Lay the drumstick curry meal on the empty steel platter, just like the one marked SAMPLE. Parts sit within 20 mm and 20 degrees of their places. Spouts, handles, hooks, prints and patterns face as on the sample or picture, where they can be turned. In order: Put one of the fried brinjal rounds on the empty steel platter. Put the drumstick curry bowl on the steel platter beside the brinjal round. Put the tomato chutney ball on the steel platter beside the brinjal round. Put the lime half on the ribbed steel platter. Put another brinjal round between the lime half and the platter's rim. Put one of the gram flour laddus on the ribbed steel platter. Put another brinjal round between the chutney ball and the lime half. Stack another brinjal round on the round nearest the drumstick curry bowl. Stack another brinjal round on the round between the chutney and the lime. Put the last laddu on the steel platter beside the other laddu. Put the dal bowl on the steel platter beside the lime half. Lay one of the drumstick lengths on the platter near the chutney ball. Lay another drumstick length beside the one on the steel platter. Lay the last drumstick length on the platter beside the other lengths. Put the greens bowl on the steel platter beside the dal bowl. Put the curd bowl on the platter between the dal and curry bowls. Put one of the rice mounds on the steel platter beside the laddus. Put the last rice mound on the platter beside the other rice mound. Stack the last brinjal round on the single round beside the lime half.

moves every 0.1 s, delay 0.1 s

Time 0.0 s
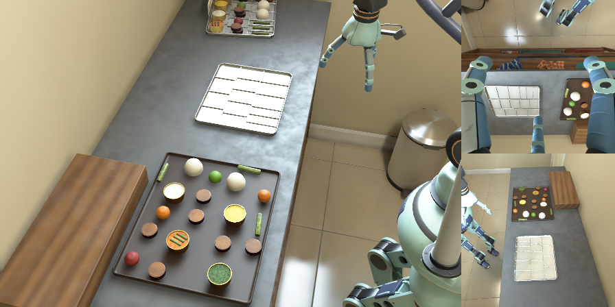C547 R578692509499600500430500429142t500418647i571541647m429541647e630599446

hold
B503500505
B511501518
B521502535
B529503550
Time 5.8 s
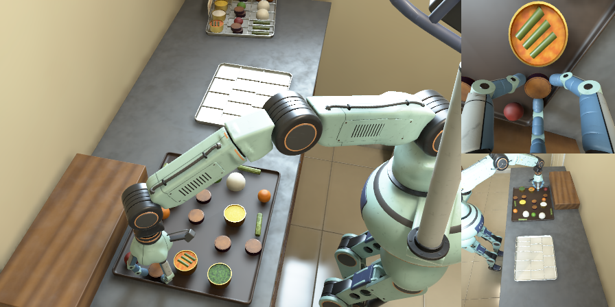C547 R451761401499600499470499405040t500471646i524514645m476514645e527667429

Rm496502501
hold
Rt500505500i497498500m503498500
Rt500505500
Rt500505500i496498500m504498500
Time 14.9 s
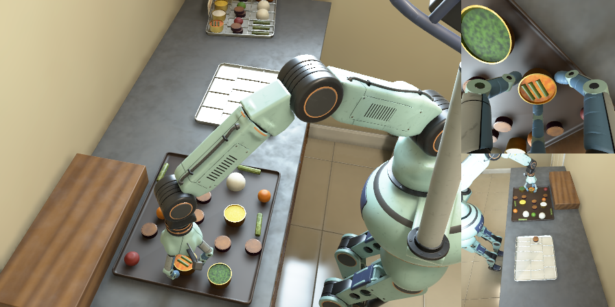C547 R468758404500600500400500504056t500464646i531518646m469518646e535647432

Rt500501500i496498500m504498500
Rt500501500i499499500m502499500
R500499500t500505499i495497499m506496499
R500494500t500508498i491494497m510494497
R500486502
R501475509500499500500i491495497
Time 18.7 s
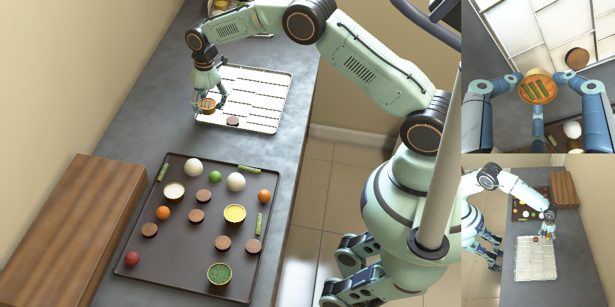C547 R478753542501600500538499408052t500466646i529517646m470517646e543651500

hold
hold
hold
R500505500
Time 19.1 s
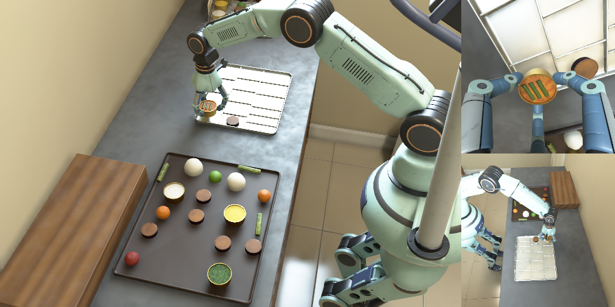C547 R478755543500600500540500408052t500466646i529517646m470517646e543652501

R501511500
R501510500
R500505501
R500502500
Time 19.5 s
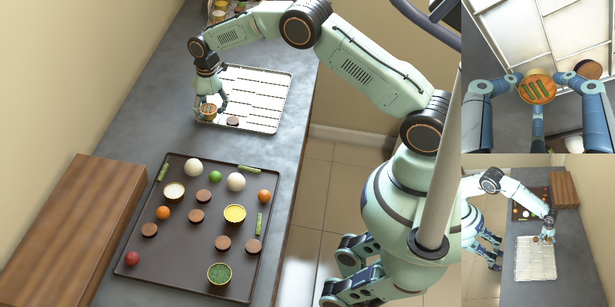C547 R479758543500600500540500408052t500466646i529517646m470517646e542654501

hold
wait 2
Rt500504499i496497499m504497499
R500498500t500499500i499500500m501500500
R500493500t500498500i502501500m498501500
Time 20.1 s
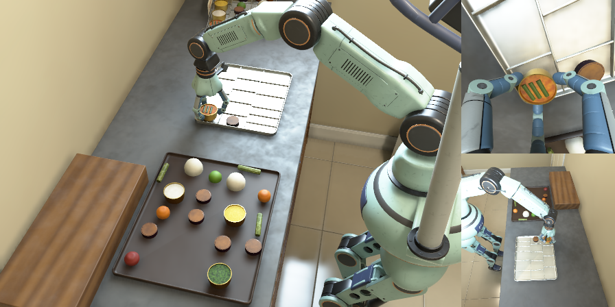C547 R479759543500600500540500408052t500466646i529517646m470517646e542654501

R500486500t500496500i504502500m497502500
R498474495m497502500
R496465488
R492468474500501500500t500499500i502501500
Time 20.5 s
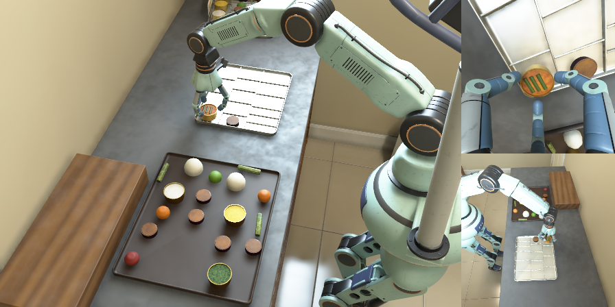C547 R478750542500600501540501408060t500461647i533519646m467519647e544647499

R488476461
R485485453499501501500
R484492451499502501500
R484496450
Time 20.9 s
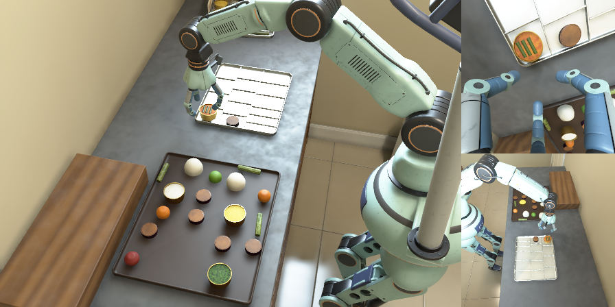C547 R472741525499600500538501408062t500461647i534519646m466519647e543640488

R484499450500501501500
R484500450500501501500
R484500451500502501500
R484500450499502501500
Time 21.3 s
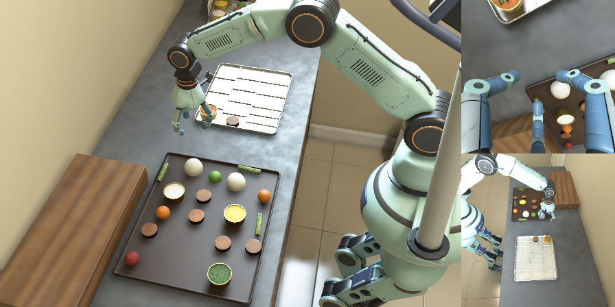C547 R465740502498600501536501407062t500461647i534519646m466519647e541638478

R484500451499501501500
R483501450499501501500
R484501450500501501500
R484500450500501501500
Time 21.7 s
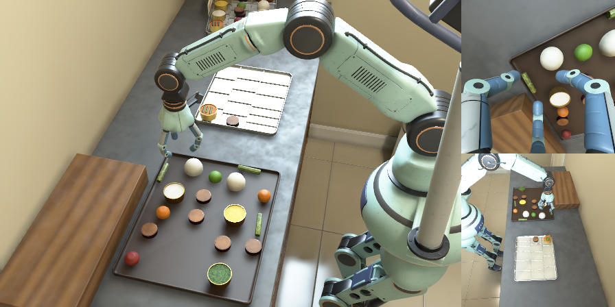C547 R459741483496600500534501406062t500461647i534519646m466519647e538639471

R484499451499502501500
R483500451499502501500
R483500450500501501500
R484500450500501501500
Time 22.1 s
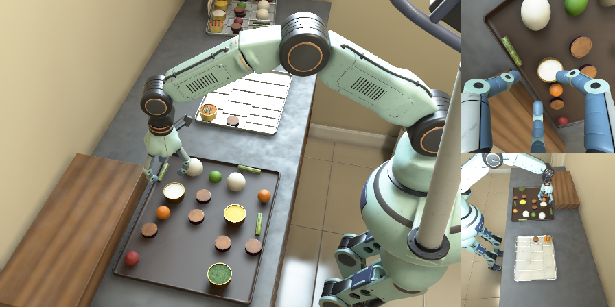C547 R451740458495600500532502405062t500461647i534519646m466519647e533644457

R484500450499501502500
R484501451499501502500
R484501451500502501500
R483502450500502501500
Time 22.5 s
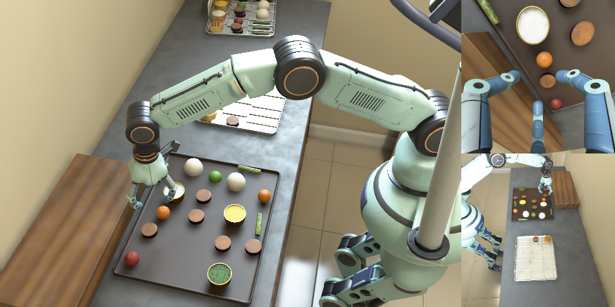C547 R444740436493600500530502405062t500461647i534519646m466519647e529653446

R483505451
R484511453499501502500
R485517456
R490521470
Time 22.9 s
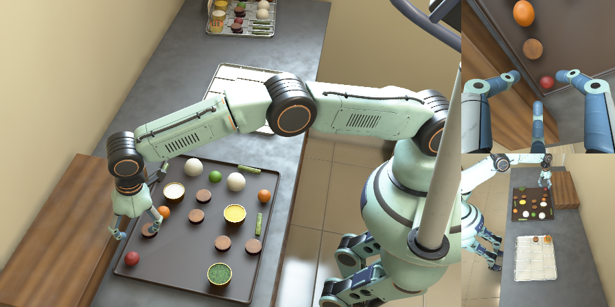C547 R437743417492600500528502404062t500461647i534519646m466519647e526666437

R495522484
R498513494
hold
R499500501
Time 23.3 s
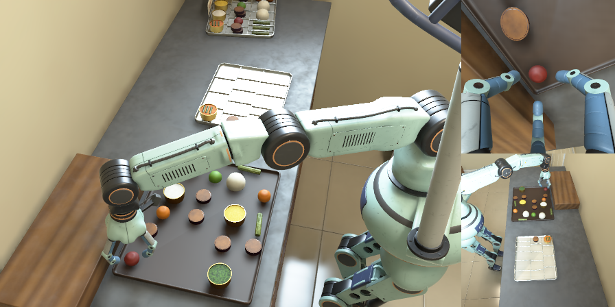C547 R435751408492600500528502404062t500461647i534519646m466519647e524681432

R499500501500501500500
hold
R500500500
R500502500t500505500i496498500m505498500
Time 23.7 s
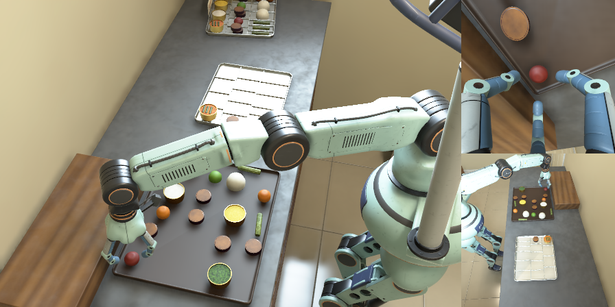C547 R435751409492600500527502404062t500461647i534519646m466519647e524682432

R500511501
R499520501500499501500t500505500i496498500m504498500
R499521501t500505500i496498500m504497500
R500517501i496498500
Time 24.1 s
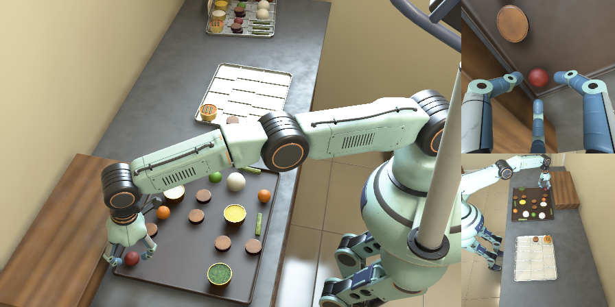C547 R434757409491600500528502404052t500466647i530517646m471517647e523684432

R500511500t500503499i497498499m504498499
R500505500t500509497i489493496m512493496
Rt500503499i497498499m503498499
R500500500t500506499i493496499m507496498
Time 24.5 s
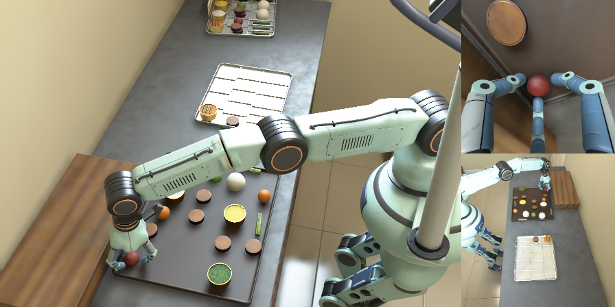C547 R434761409491600500528502404041t500471645i525514645m476514645e523685432

Rt500495502i505503503m494504502
hold
Rt500498501i502501501m498501501
Rt500505499i494497498m506496499
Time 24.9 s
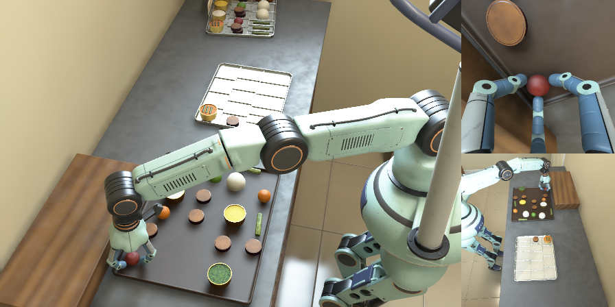C547 R434761409491600500528502404043t500470647i526515647m475515646e523685432

Rt500505500i495498500m503498500
Rt500504500i496498500m503498500
Rt500499500i501500500m499500500
Rt500502499i497498499m504498499
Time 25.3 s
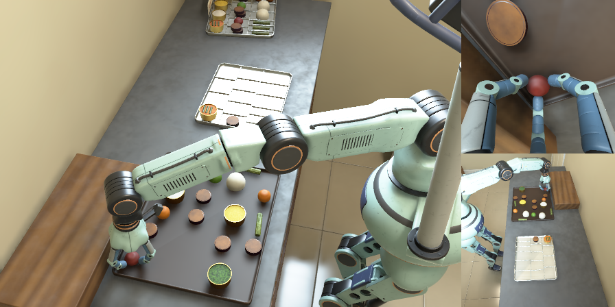C547 R434761409491600500528502404034t500474646i522513646m479512646e523685432

Rt500504499i495497498m506497498
hold
Rt500503499i496498499m503498499
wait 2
R500494500
R500485500
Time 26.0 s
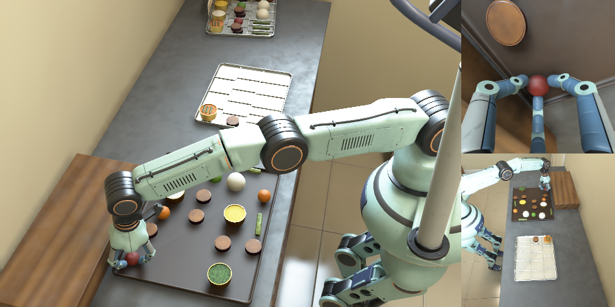C547 R434760409491600500528502404033t500475646i521513646m479512646e523684432

R501471503
R504462509
R511463523
R518471537
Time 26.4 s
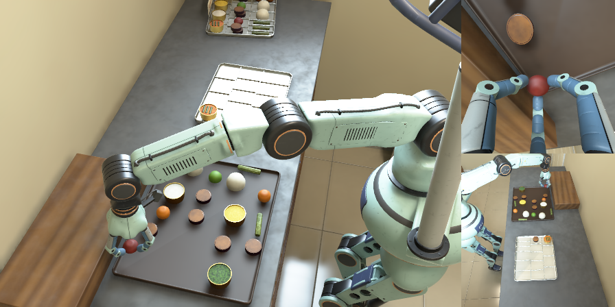C547 R436747412490600500528502404033t500475646i521513646m479512646e524675433

R522481546
R524490549500500499500t500503499i496497498m505498498
R525496549m504498499
R524499549m505498498
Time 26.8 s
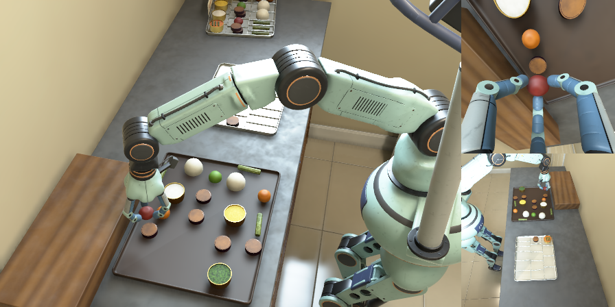C547 R445740432490600499528502404033t500475646i521512646m479512646e531650445

R524500550t500504499i495497498m505497498
R524500550t500503499i497498499m503498499
R524500549
R524500550
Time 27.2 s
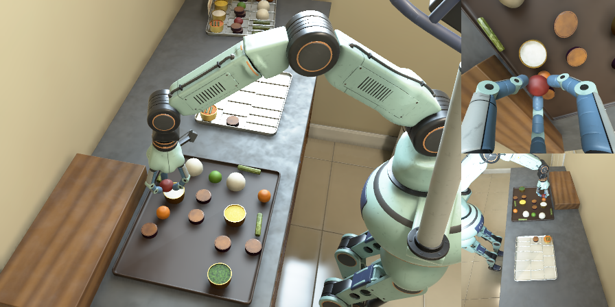C547 R456740454491600499528502404033t500475646i521512646m479512646e537638456

R523500550
R523500549
R523500549
R523500549
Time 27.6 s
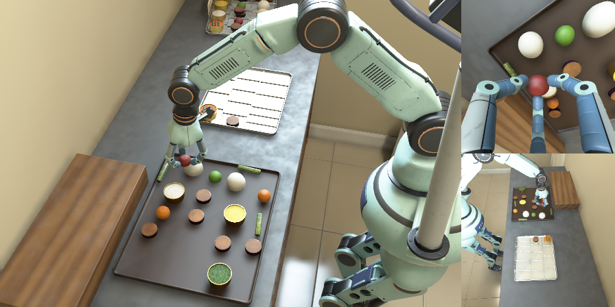C547 R467740478491600499528502404033t500475646i521512646m479512646e545630468

R524500550
R524500549
R523499548
R523500549
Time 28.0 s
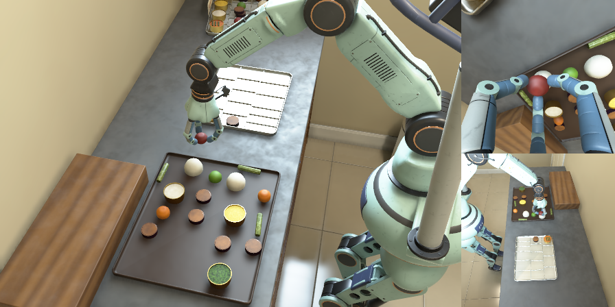C547 R478740500491600500528502404033t500475646i521512646m479512646e551627478

R523500549
R523500549
R523500549
R523501549
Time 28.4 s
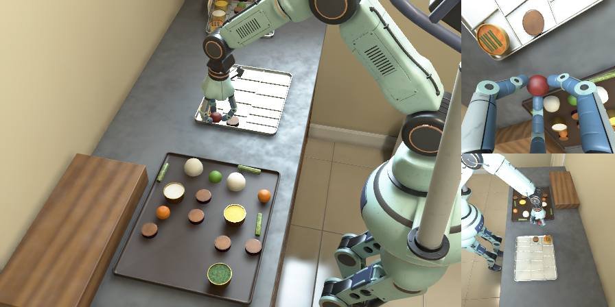C547 R488740522491600500528502404033t500475646i521512646m479512646e555627487

R523503549
R523506549500501499500
R522513546
R520521540
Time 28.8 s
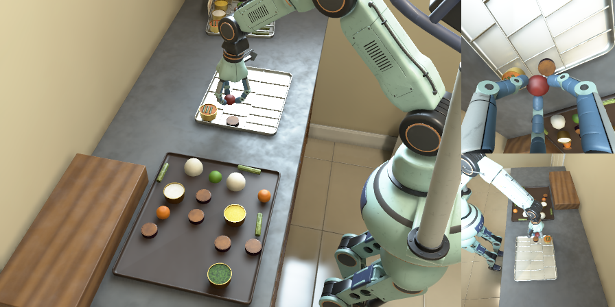C547 R497742541491600499527502404033t500475646i521512646m479512646e557629495

R513525527
R506524513
R502515505m504498499
hold
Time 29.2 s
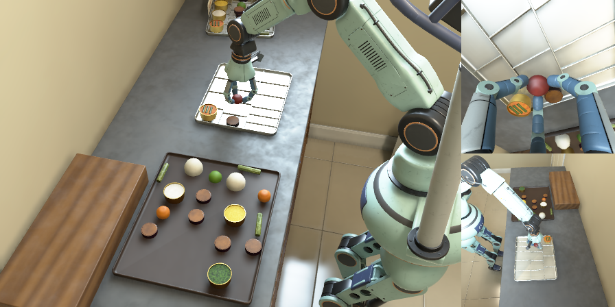C547 R502752551492600500527502404033t500475646i521512646m479512646e557636504

Rt500502499
hold
R499502500
R499509500
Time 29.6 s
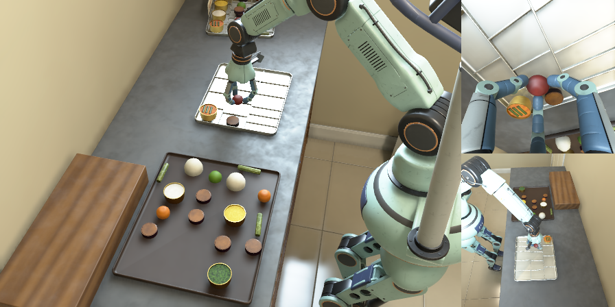C547 R502753551492600500527502404033t500475646i521512646m479512646e556637504

R499517500500499501500
R499518500
R500514500
R500508500
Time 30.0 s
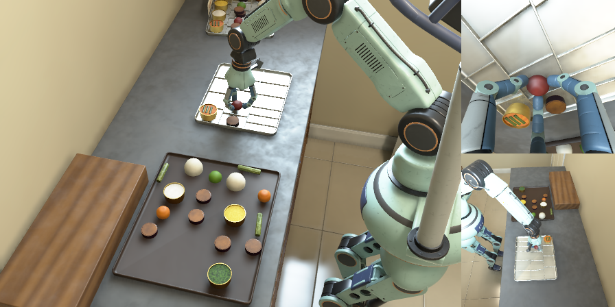C547 R501760551491600500528502404033t500474646i521512646m479512646e555640506

R500504500
R500502500
hold
hold
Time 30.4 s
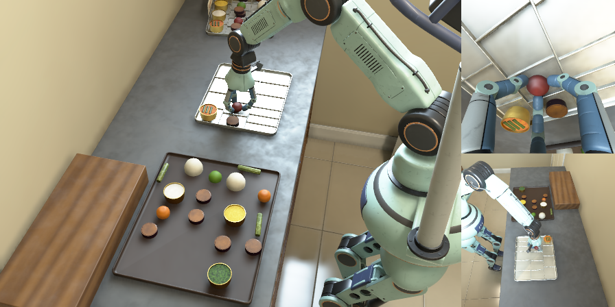C547 R501761551491600500528502404033t500474646i521512646m479512646e554641506

Ri497499499m502498499
R500498500t500501500i499500500m501499500
R500493500t500499500i501501500m499501500
R500486498t500497500i503501500m497502500
R499477493t500496500i503502500
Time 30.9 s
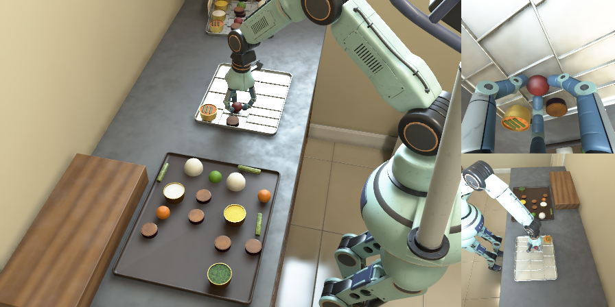C547 R501760551491600500528503404034t500474646i522513646m479512647e555640506

R496471485500502500500i503501500m496502500
R493477469500507499500i503501500m497502500
R490487455499511498500i502501500
R488494450498514498500
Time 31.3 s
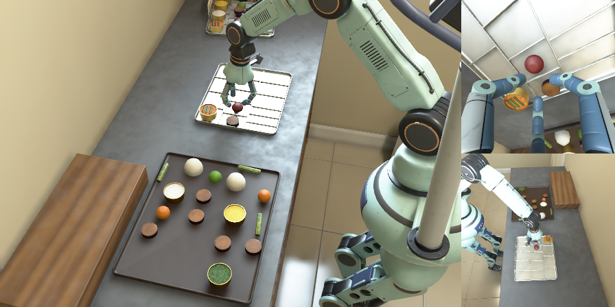C547 R500750544491600501523503403042t500470646i525514646m475514646e557632500

R489497450499516498500
R489499449499518498500
R489500449498518497500
R488500448498517497500
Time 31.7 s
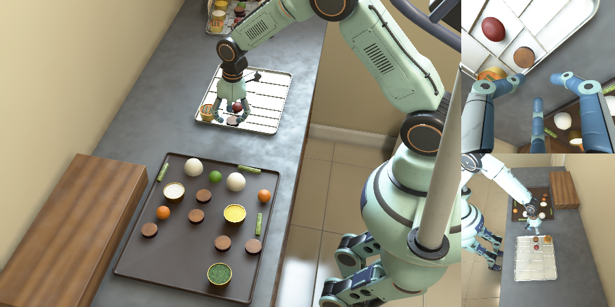C547 R495748522494600501500501400044t500470646i526515646m474515646e555627488

R488500449499517498500
R489500450500518498500
R489501450499518498500
R488503449499517498500
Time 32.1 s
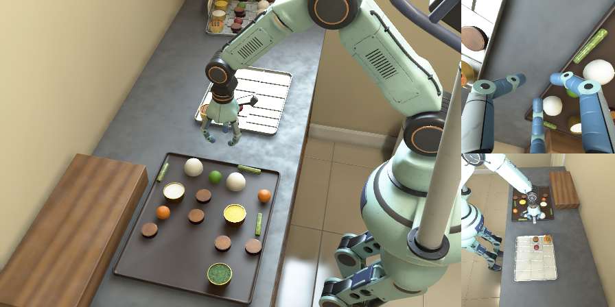C547 R489748496498600501470500405044t500470646i526515646m474515646e551626476

R489505452499515498500
R491508462500510499500
R495510476500505500500
R498507488
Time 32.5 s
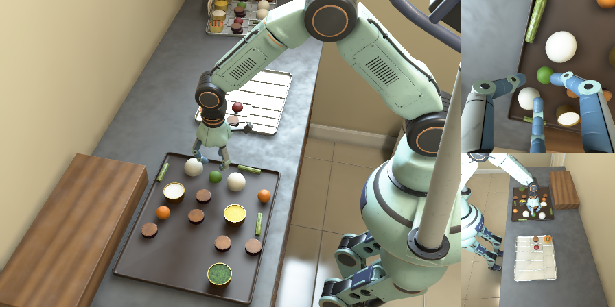C547 R485751477500600501453501412044t500470646i526515646m474515646e547628468

R499502497499501500500
R500500500
hold
R500502500i499500500m501500500
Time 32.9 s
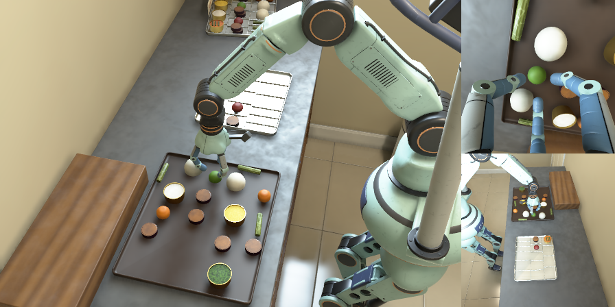C547 R485752476500600500452500413044t500470646i526515646m474515646e546628468

R500510501t500504499i494497498m506497498
R500519502500499501500t500500501i499500500m501500500
R500521502t500505499i493496498m507496498
R500517501t500500501i501500501m499500501
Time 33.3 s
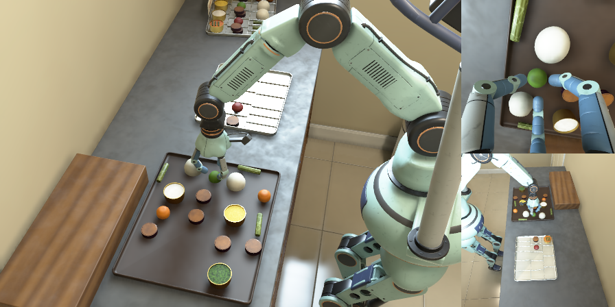C547 R485756476500600500452500412038t500472646i523513645m477513646e545631469

R500510500i502501501m498501501
R500505500
Rt500499500
hold
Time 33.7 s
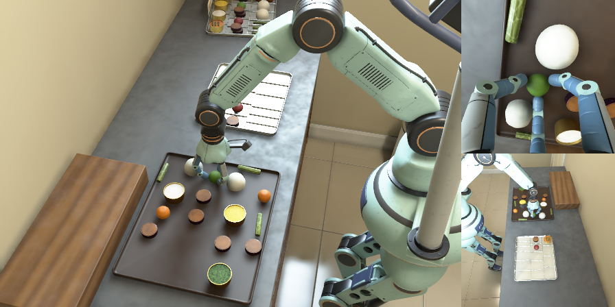C547 R485761476500600500452500412040t500472647i524514646m476514646e542633469

hold
Rt500506500i496498500m504498500
Rt500505500
Rt500505500i496498500m504497500
Rt500501500i499499500m501499500
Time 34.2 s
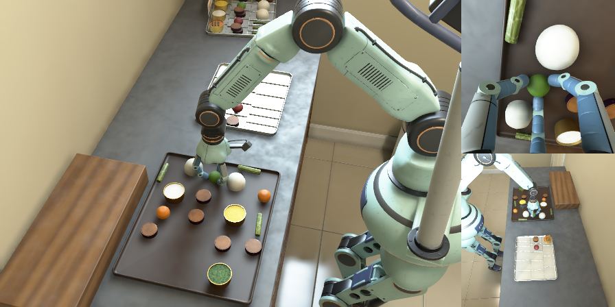C547 R485761476500600500452500412035t500475647i522513647m478513647e542633469

Rt500505498i495497498m505497498
Rt500507497i493496497m508496497
hold
Ri493496497m508495497
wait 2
R500494500
R500486501
R502476506m505497498
